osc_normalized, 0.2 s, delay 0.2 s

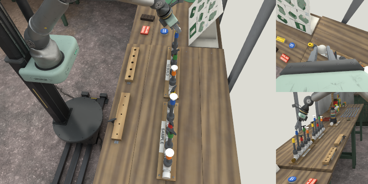R 726 160 258, 46 27 -85, 48 -88 -2, 30. Camera 700 -746 959, -13 57 -81, 99 15 -5

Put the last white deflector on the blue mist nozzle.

[0.000, 0.000, 0.000, 0.000, 0.000, 0.000, 1.00]
